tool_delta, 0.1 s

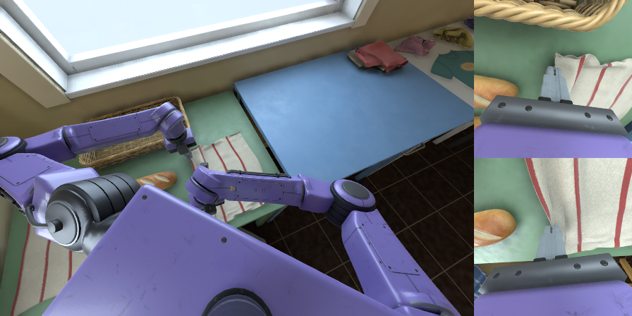R -100 606 133, -13 99 -5, 93 13 34, 2. L -190 602 338, 4 100 1, 94 -4 35, 2. Base. Head 26 62. Camera 1425, 0 88 47, 100 0 0

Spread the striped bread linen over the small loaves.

R500494509502500500503 L500492512500501500501
